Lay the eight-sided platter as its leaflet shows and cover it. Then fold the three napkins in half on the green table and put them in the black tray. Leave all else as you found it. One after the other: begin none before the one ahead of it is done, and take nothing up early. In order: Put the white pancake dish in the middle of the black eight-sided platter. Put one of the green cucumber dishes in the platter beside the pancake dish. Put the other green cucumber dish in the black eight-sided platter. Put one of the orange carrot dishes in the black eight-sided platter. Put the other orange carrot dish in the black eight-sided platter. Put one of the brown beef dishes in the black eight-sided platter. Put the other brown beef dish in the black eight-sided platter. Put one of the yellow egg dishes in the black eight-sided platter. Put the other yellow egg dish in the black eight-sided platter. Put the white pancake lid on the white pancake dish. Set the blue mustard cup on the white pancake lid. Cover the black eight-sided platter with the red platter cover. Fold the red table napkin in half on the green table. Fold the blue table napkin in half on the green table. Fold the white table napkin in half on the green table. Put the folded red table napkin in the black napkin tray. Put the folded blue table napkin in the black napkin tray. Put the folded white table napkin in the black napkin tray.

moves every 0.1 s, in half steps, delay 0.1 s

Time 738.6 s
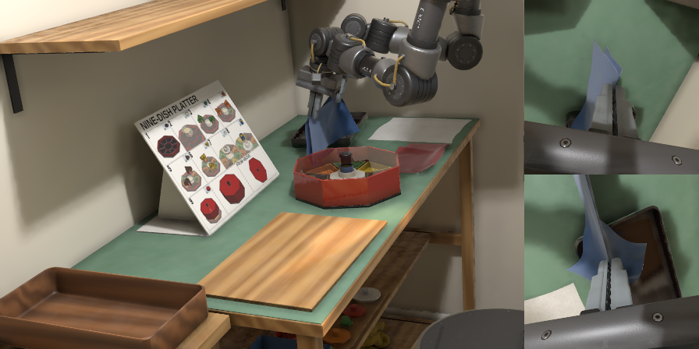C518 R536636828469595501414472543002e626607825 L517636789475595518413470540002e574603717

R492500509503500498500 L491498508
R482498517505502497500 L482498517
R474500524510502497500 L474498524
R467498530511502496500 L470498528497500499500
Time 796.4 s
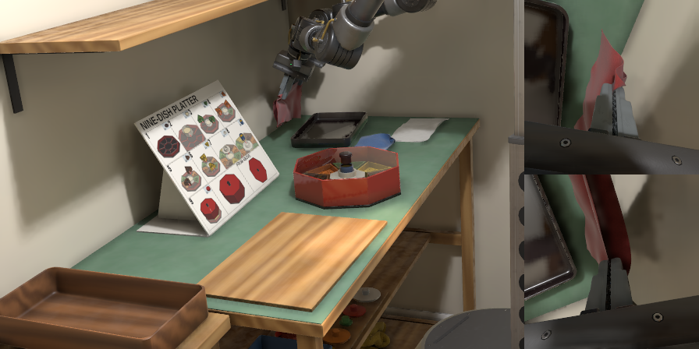C518 R510634892457589513415455526002e600568848 L497634849458589519414455524002e537585763

hold
hold
hold
hold
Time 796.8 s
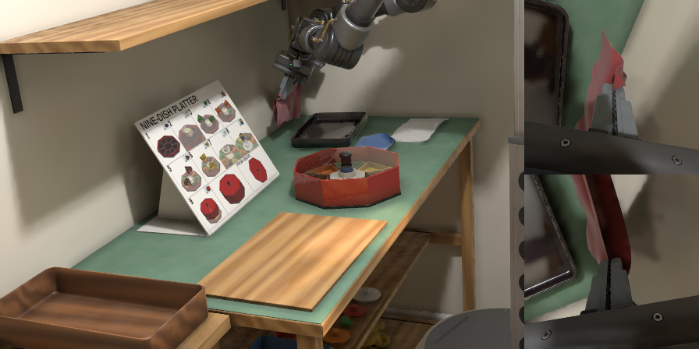C518 R510634892457589513415455526002e600568848 L497634849458589519414455524002e537585763

hold
hold
hold
hold
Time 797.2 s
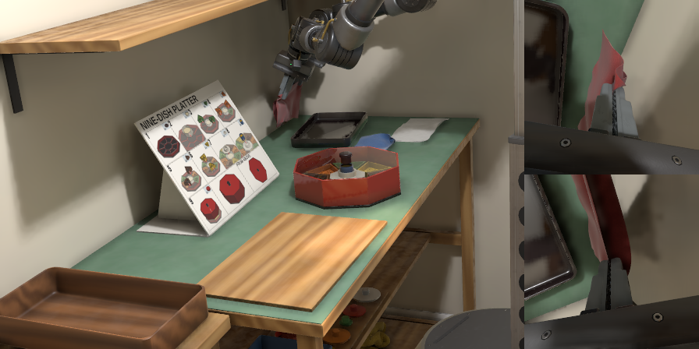C518 R510634892457589513415455526002e600568848 L497634849458589519414455524002e537585763

hold
L500502500
R500502500 L500506500
R501506498 L501512498
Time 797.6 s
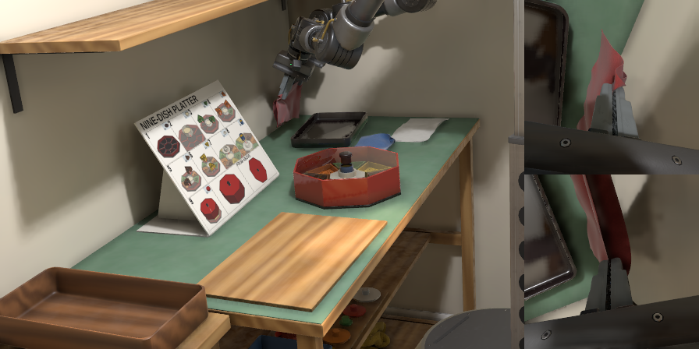C518 R510634892457589513415455526002e600568848 L497634849458589519414455524002e537585763

R501508498 L501516498
R501510498 L500522497
R501510498 L501524498
R501512498 L501526498500502497500
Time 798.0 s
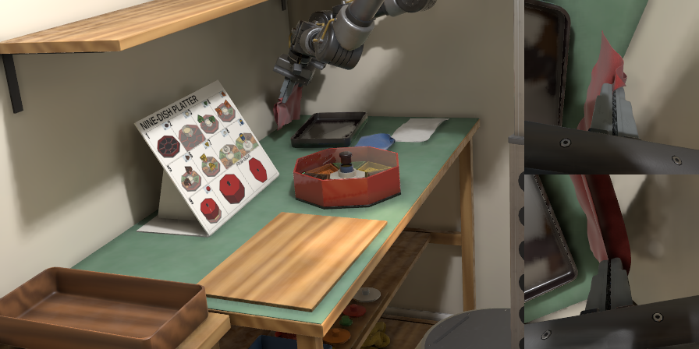C518 R510636892457589513415455526002e600568848 L497637848458589519414455524002e537585763

R502512497 L501526498
R504510495500498500500 L504522498
R509510494 L508520496
R516510495500500497500 L514516495500500497500
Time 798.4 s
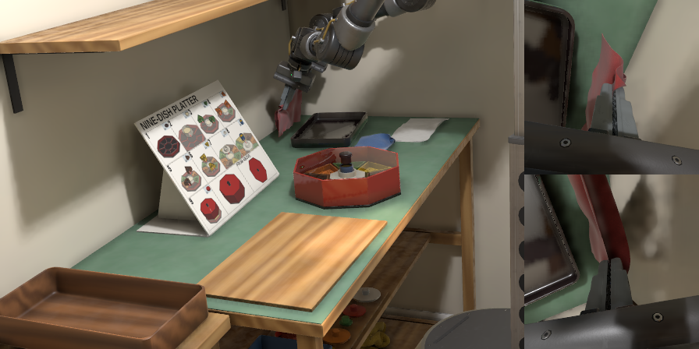C518 R510638891457589513415455526002e600568848 L497642848460590519414456524002e538585763

R523508492e522530494 L520512493
R530506490498500496500e529536491 L529508491498500496500
R536508489498500496500e531540488 L533506489498500496500
R536506489499500494500e528536486 L533504489498500496500
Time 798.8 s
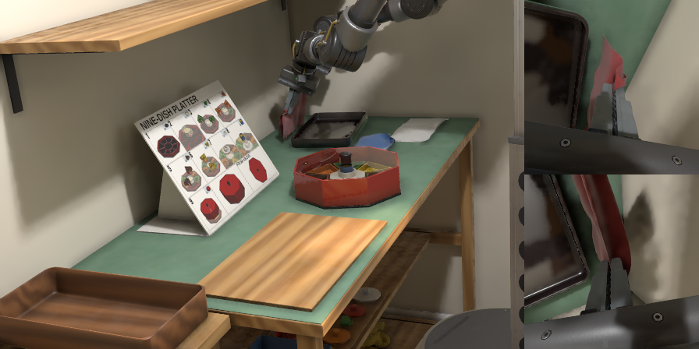C518 R515640889459590512414457526002e605574847 L501645847462590519413458525002e540587762

R536508489499500494500e526534485 L531504488498500496500
R534512491499500494500 L530508490
R534518491496502495500 L529512491498502496500
R533520492498504496500 L529518491498504496500
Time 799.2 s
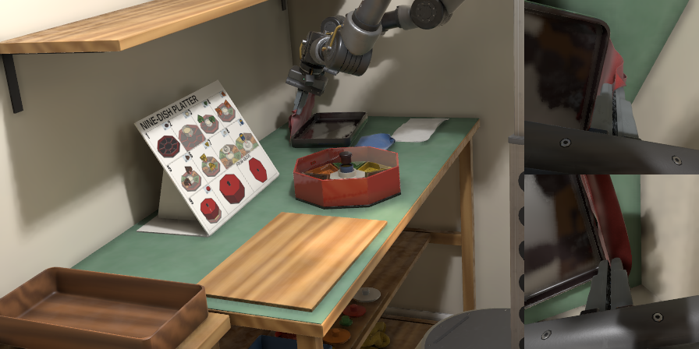C518 R521641887462592512412460526002e610581843 L507646845464592518412460525002e543589759

R532524491499504494500 L528520493499504494500
R532528491499504494500 L526524492499504494500
R530530490499504494500 L526524492498504496500
R533532489498504496500 L526524492498506496500
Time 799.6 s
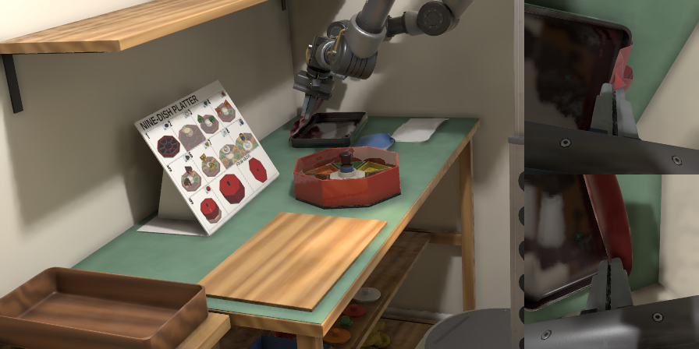C518 R528646885466593512411464529002e615585841 L513650843468593518411464528002e546592758

R532530491498504496500 L526524492498506496500
R532530491498506496500 L525522493499504494500
R530528493498504496500 L525522493498504496500
R530528490498504496500 L523522492500504497500
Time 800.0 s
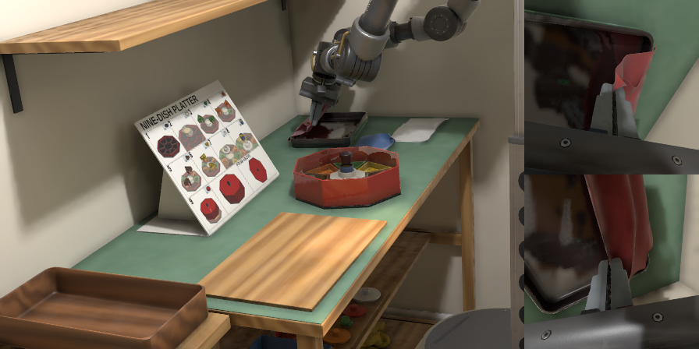C518 R535653883469594511411467532002e619589839 L518655842471594518411467532002e548593756

R529528491 L524522491500504497500
R527528490500504497500 L523522492500504497500
R529526491 L525520493500504497500
R526524492500502497500 L522518494
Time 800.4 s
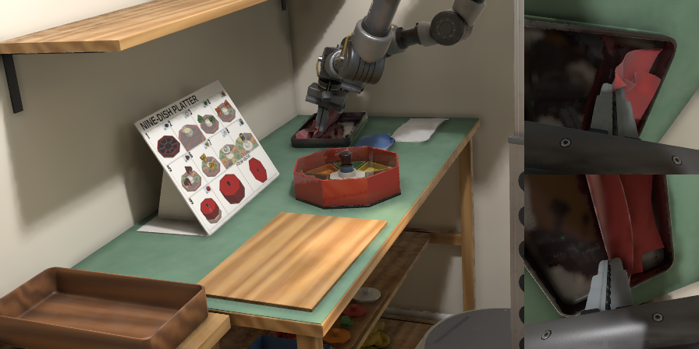C518 R541659882471595511412469535002e623592837 L523660840474595518411469534002e550595755

R526524492500502497500 L522518494500502497500
R522520494500502497500 L520516493
R521518495 L519514494498502499500
R515512496 L514510495
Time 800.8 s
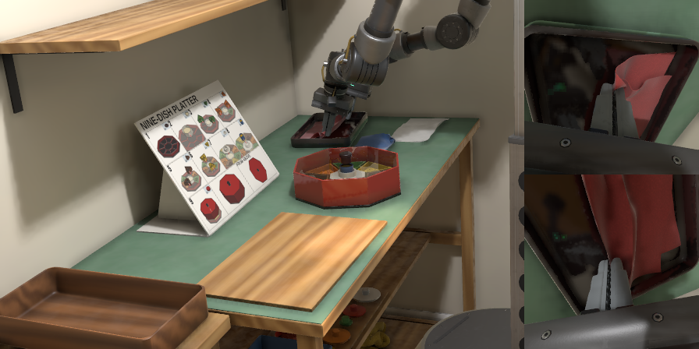C518 R546663880473596511412471537002e626595835 L528664839476595518411470536002e552596754

R512510497 L512508497
R510506497 L508506496
R506502499 L504504498
hold
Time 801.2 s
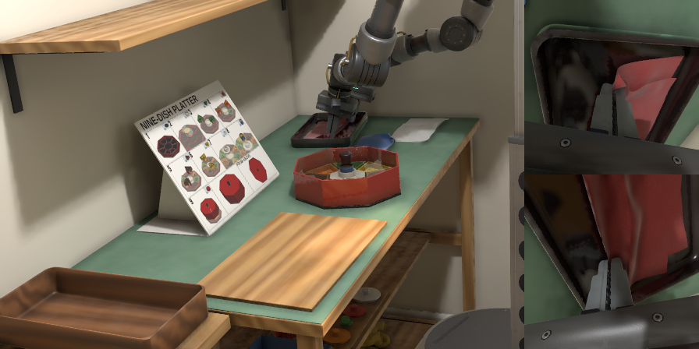C518 R549665879473596511412471536002e628596834 L530665838475595518412470536002e553597753

R500500500 L501502498
L501502498498500499500
hold
hold
hold
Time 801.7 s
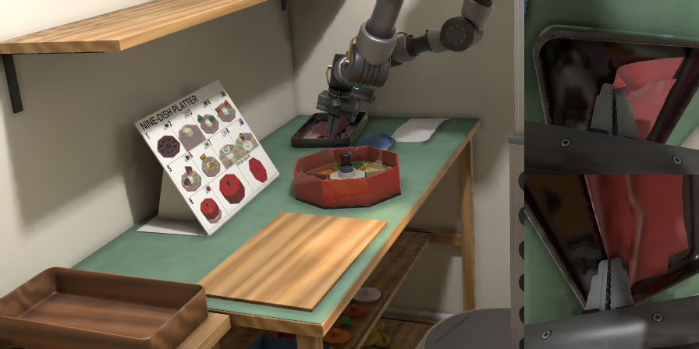C518 R549666879473596511412471537002e629596834 L530665838476595518411471536002e553597753

hold
R500500500500500500510
R500498500500500500507
R500498500500500500509
R500498500
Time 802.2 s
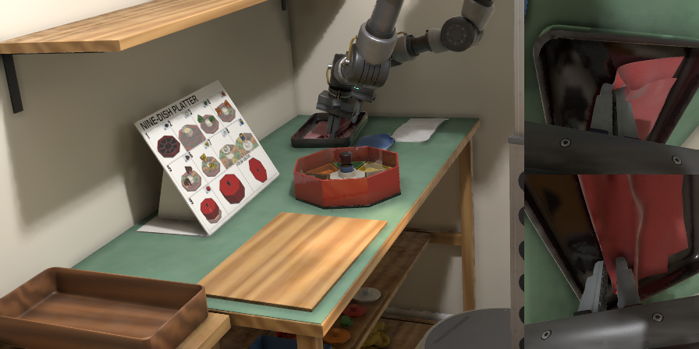C518 R549665879473596511412471537008e629596834 L530665838476595518411471536002e553597753

R500496500500502500514
hold
R501492498500500500504
R502484497
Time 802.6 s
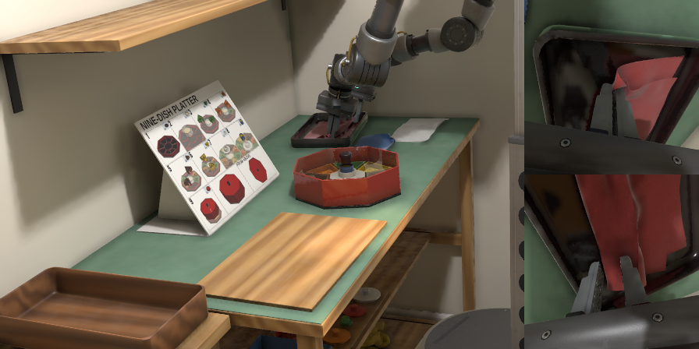C518 R549665879473596511412471537026e629596834 L530665838476595518411471536002e553597753

R504476498
R503470500
R500468503500500500494
R492472507500498500500
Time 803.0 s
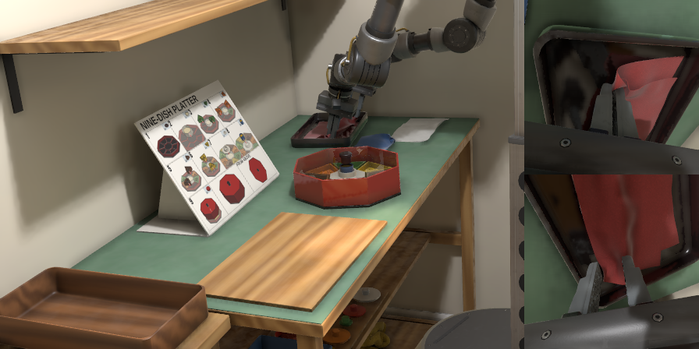C518 R550659879473596511412471537026e630597833 L530665838476595518411471536002e553597753

R482480511500496503484 L500502500
R473486517500496503500
R469492519500496503480
R469494522502496504500
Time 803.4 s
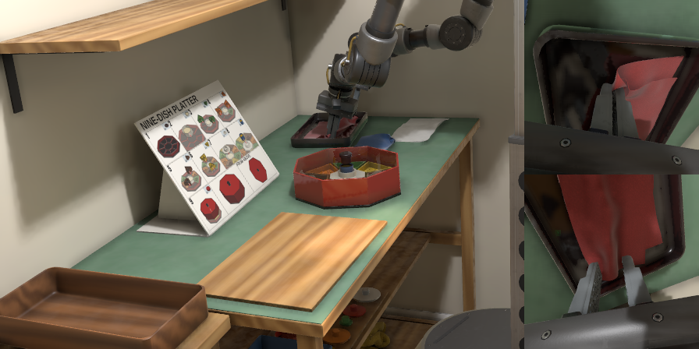C518 R546656882471595511411469535026e628596834 L530665838476595518411471536002e553597753

R475496517500496503474
R483498510502496501500
R489498504
hold
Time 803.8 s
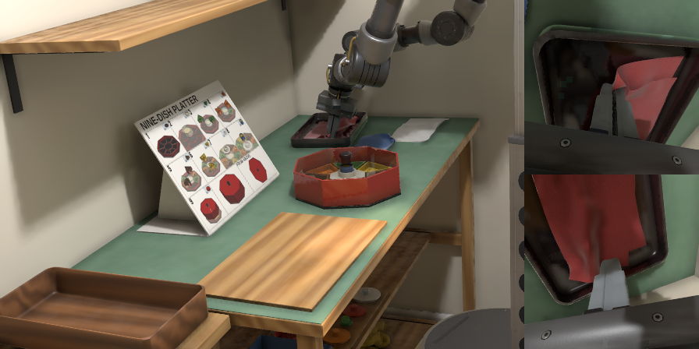C518 R541655884470595511411468532000e623592838 L530665838476595518411471536002e553597753

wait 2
R499502502
R496506505
R491510508500498500500
R487514510498496499500
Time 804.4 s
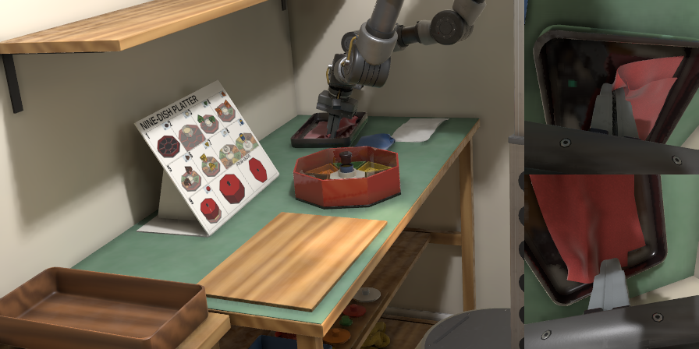C518 R541656885470595511411468532000e622591838 L530665838476595518411471536002e553597753

R484518511498496499500
R483520513498496499500
R483522513501496498500
R484520511501496498500
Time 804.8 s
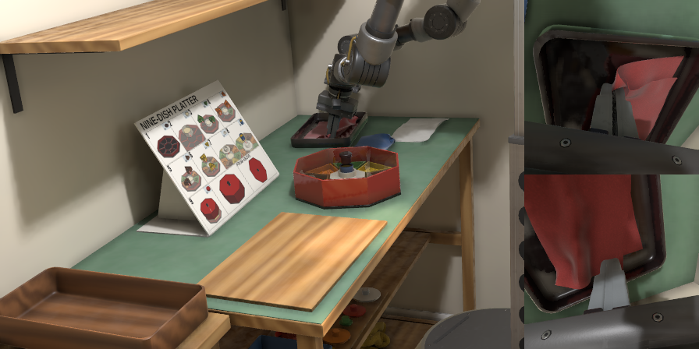C518 R538659887470595509410469530000e618587842 L530665838476595518411471536002e553597753

R490522507
R492520504
R496518502
R496512502
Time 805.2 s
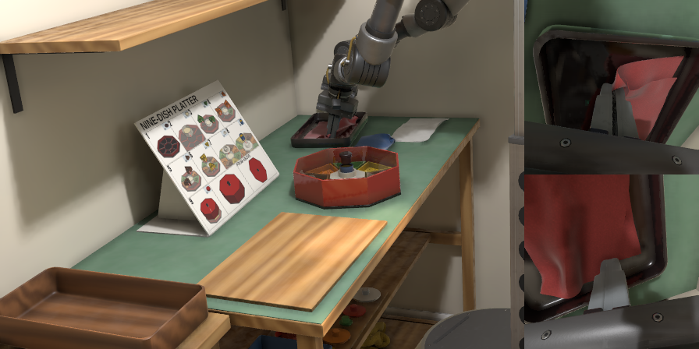C518 R535664889471595509409469528000e613582846 L530665838476595518411471536002e553597753

R499510502
R499506502
hold
hold
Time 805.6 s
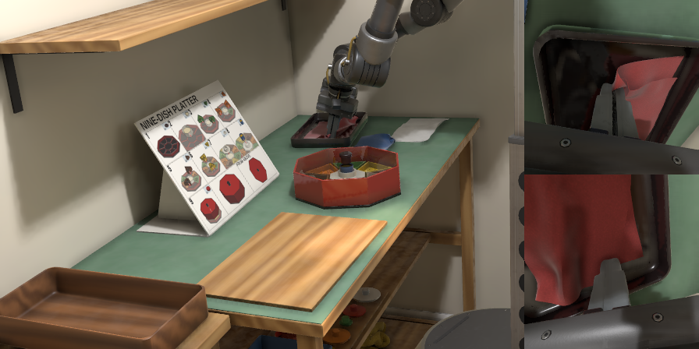C518 R535666889471595509409469528000e611579848 L530665838476595518411471536002e553597753

hold
hold
R500502500
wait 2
R497502500
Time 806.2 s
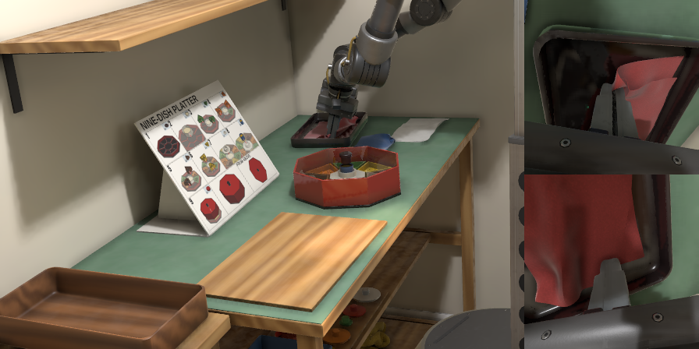C518 R535666889471595509409469528000e610578848 L530665838476595518411471536002e553597753

hold
R497502500
R496502499
R490502500
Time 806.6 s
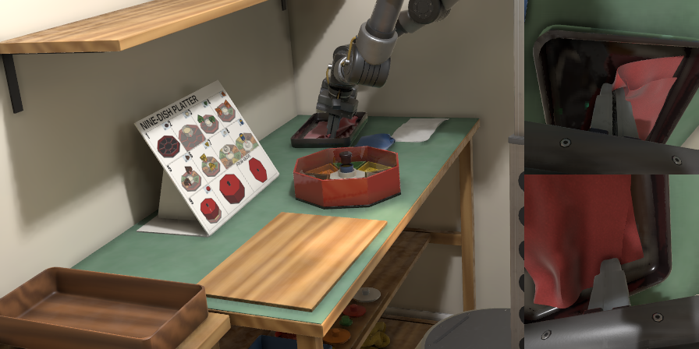C518 R534666889471595509409469528000e609577849 L530665838476595518411471536002e553597753

R489502502
R490500500
R494498498
hold
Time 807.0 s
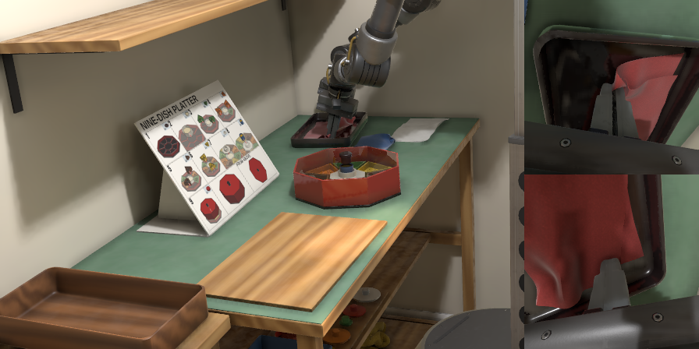C518 R532666889471595509409469528000e604569853 L530665838476595518411471536002e553597753

hold
hold
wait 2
R499498502e505510496
R500496503500498500500e516526489
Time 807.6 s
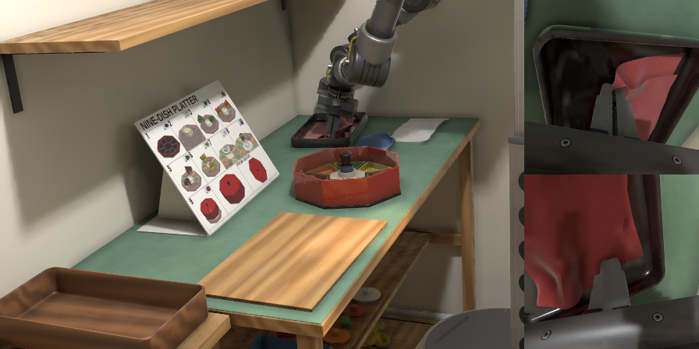C518 R532666889471595509409469528000e603569853 L530665838476595518411471536002e553597753

R504490501e527544480
R510484500498498499512e535550473
R514480501497500498500
R520480503498500496525
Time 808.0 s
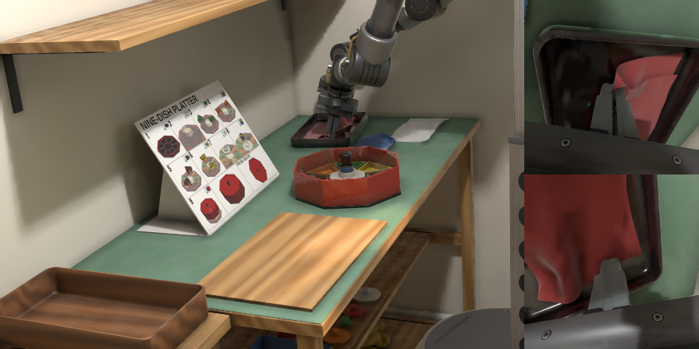C518 R533664889471595509409470527000e608576849 L530665838476595518411471536002e553597753

R521480505498500493500
R520484503499500492506
R513486502499500494500
R510494500498500496500
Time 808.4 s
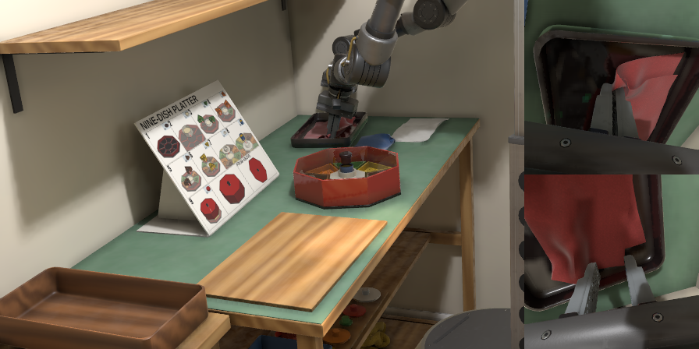C518 R537660890475597507407474527030e613582847 L531665838476595518411471536002e553597753

hold
hold
R500500500
hold
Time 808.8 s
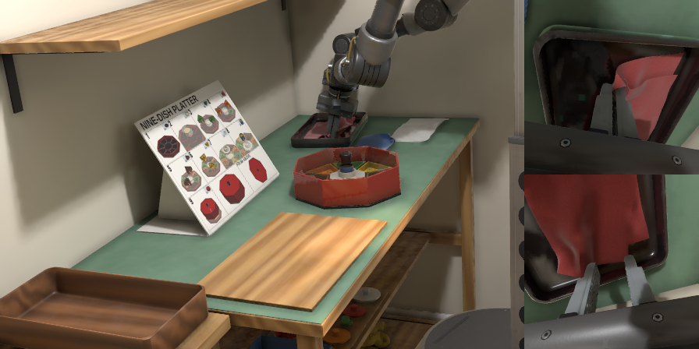C518 R538659890476597506407476528030e613582846 L530665838476595518411471536002e553597753

hold
R502500501 L502502501 B500500501
R505500504 L502502504 B500500504
R508500506500502500500 L505502506500502500500 B500500507
R508500509 L507502508 B500500512
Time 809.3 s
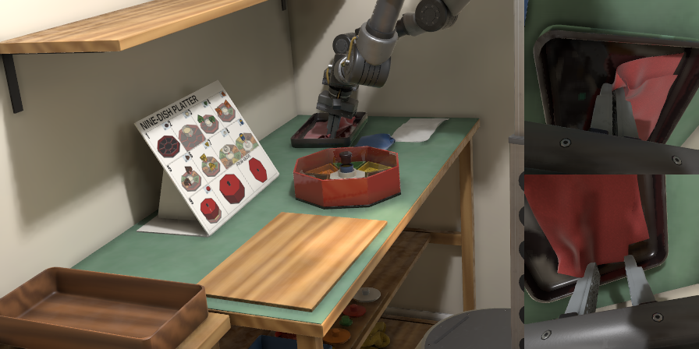C518 R538659890476597506407476527030e614583846 L530665838476595518411471536002e553597753

R511500508500502500500 L507502508500502500500 B500500515
R514500511500504500500 L509502512498504499500 B500500518
R523500516501506498500 L512502517498506499500 B500500520
R529500521500506500500 L515502523500506500500 B500500522
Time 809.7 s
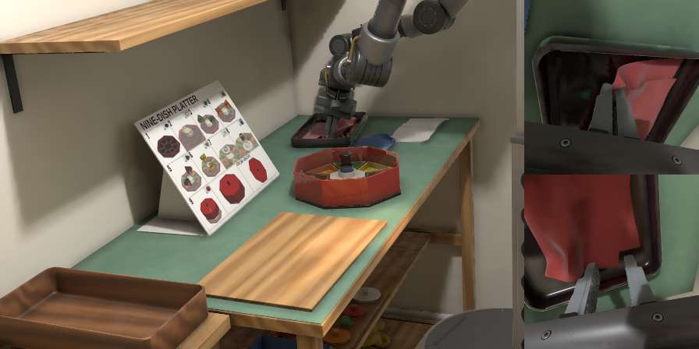C518 R535659887476597506406476525030e612584845 L529665836476595517411471534002e554596751

R532500527500506500500 L518502525499506502500 B500500523
R535502527500508500500 L521502528499508502500 B500500523
R536500529500508500500 L522502530499508499500 B500500522
R538500530500508500500 L521502530499508499500 B500500520
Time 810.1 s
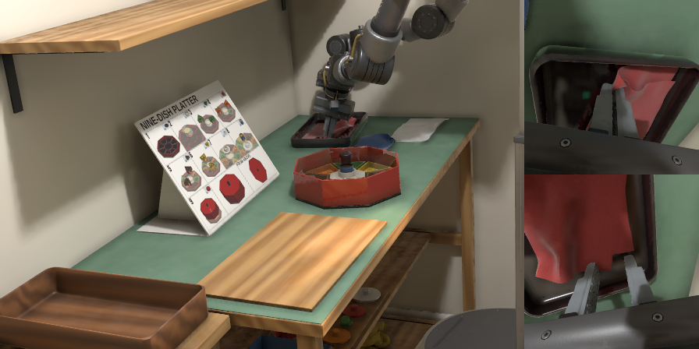C518 R533659886476597506406476524030e611587844 L528665834475595517410470533002e555595751

R538500530500508500500 L522502529500508500500 B500500518
R534502528500508500500 L522502529500508500500 B500500515
R532502524500506500500 L518502527500506500500 B500500512
R527500522500506500500 L515502524500506500500 B499500509
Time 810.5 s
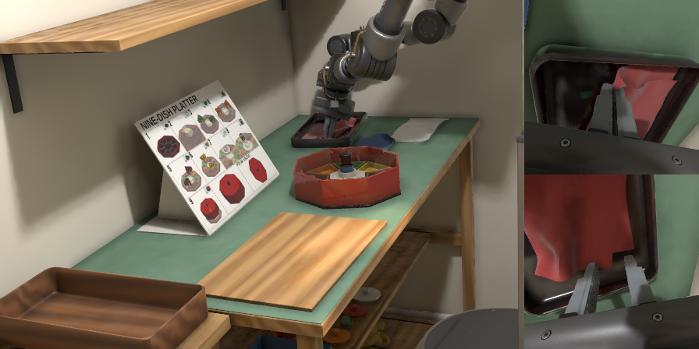C518 R533659887476597506406475524030e611591843 L528665834475595517410471533002e557593752

R524500519 L514502520500506500500
R519500515500504500500 L512502516
R515500510500504500500 L512502513499504499500
R508500509 L508502512
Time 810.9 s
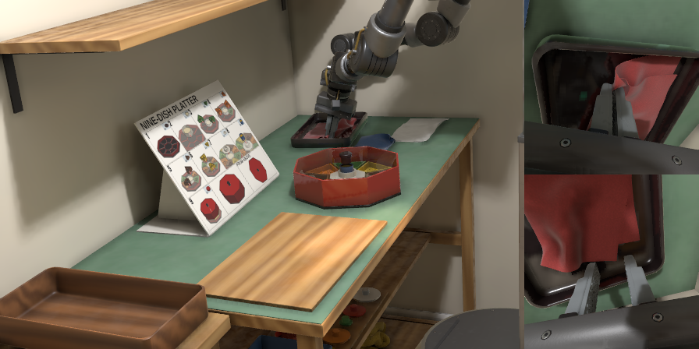C518 R537659889476597506407475526030e613593843 L529665836475595517411471534002e558591754

R505502506 L504502507
hold
hold
L500500500
L500498500
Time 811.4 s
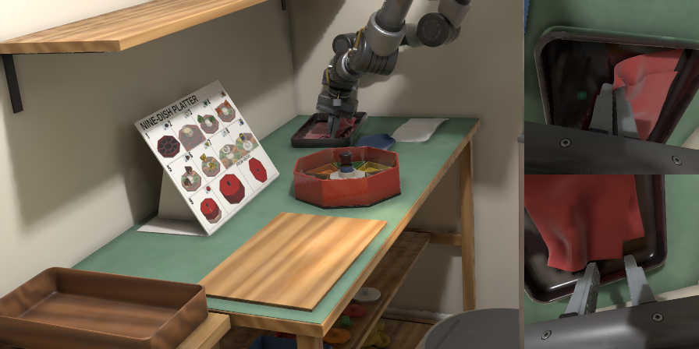C518 R538659890476597506407475527030e614593843 L530665838476595517411471536002e558590756

R500498500e501510499 Le499510496
Re503520497 Le499520493
Re503528497 Le497530491
Re502534496 Le497536491
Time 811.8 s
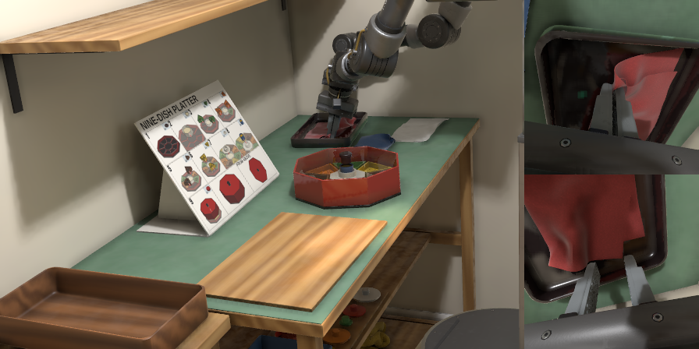C518 R538659890476597506407475527030e614595842 L531665838476596517411471536002e558592755

Re502538496 Le500542492
Re500542497 Le502546493
Re500542500 Le500546494
Re500542500 Le502544496
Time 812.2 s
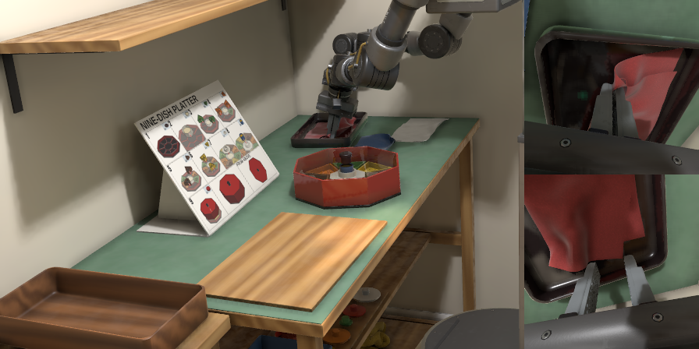C518 R538659890476597506407475527030e615602842 L531665838476596518411471536002e558600753

Re499538501 Le501540499
Re497534500 Le501536499
R500502500e497528500 Le500530500
Re499520501 L500502500e501522501
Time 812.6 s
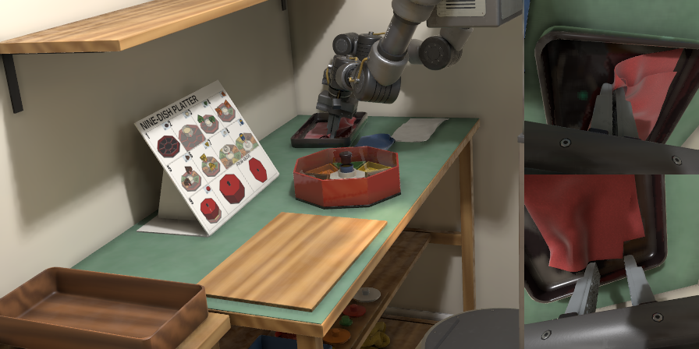C518 R538659890476597506407475527030e615611842 L531665838476596517411471536002e558609752

Le501512501
hold
hold
hold
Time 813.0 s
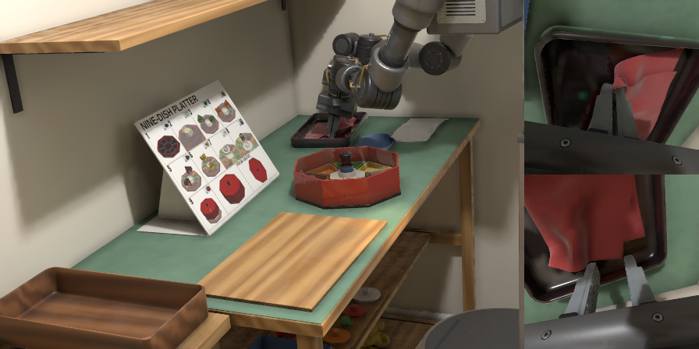C518 R538659890476597506407475527030e614614842 L531665838476596517411471536002e559612753

R499502501500502497500
R499504501497506494497
R496506501495512489500
R496510501495516483500
R494512503495518480500
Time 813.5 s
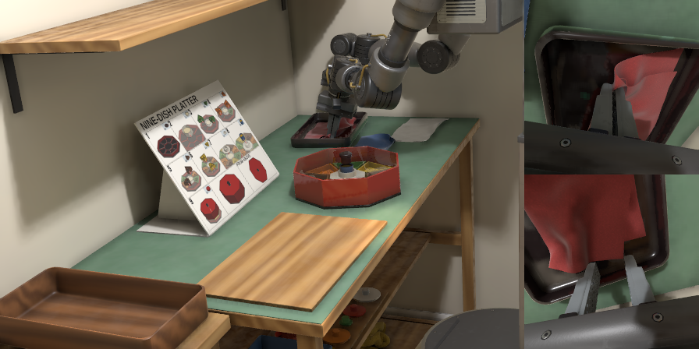C518 R538660890480598505407480531030e613612844 L531665838476596517411471536002e559612753

R494516503493520481500
R496516501493518484500
R497518500493514487500
R499518499496508490500
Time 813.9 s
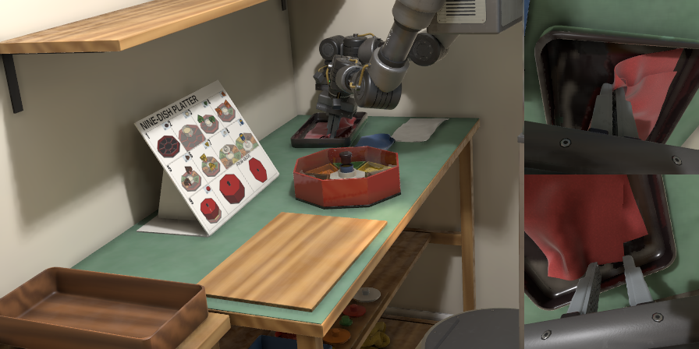C518 R537663890494600503410493544027e606606849 L531665838476596517411471536002e559612753

R497514500496504493500
R500512500
R499508501499502499500
hold
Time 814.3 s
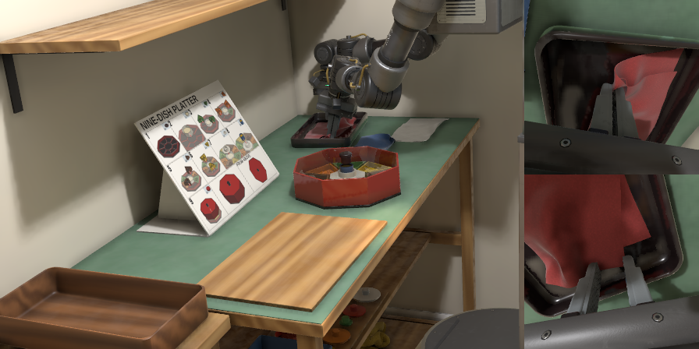C518 R536666891500600500412500548027e603602851 L531665838476596517411471536002e559612753

hold
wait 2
R500502500
R500504500
R500506500
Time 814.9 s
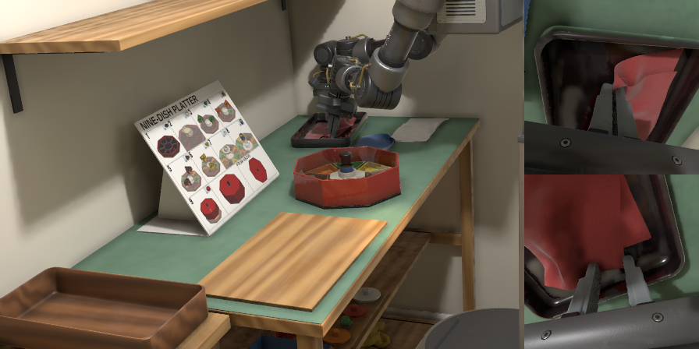C518 R536667890500600500412500548027e602602851 L531665838476596517411471536002e559612753

R500506500
R500506500500500500497
R500506500500500500508
R500504500
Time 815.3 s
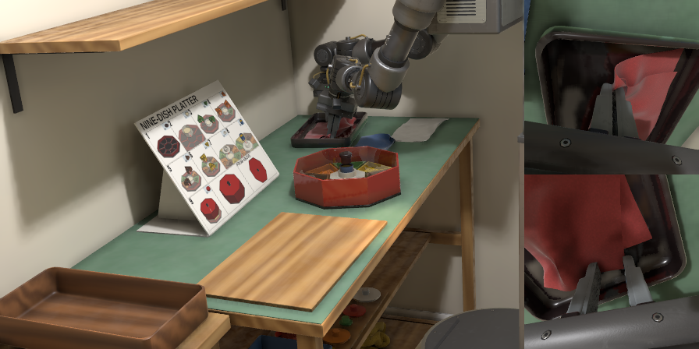C518 R536667890500600500412500548028e602602851 L531665838476596517411471536002e559612753

R500504500500500500496
hold
hold
hold
hold
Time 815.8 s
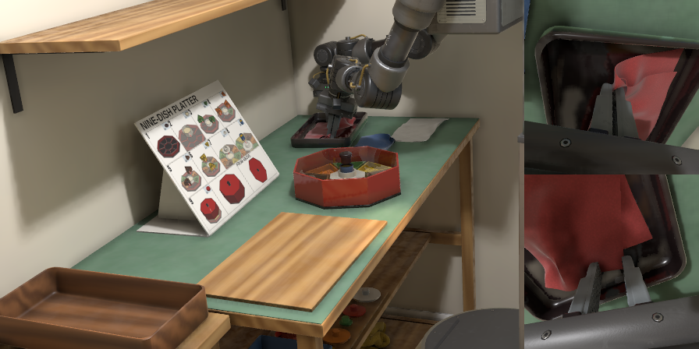C518 R536667890500600500412500548026e602602851 L531665838476596517411471536002e559612753

hold
R500504500500500500496
hold
hold
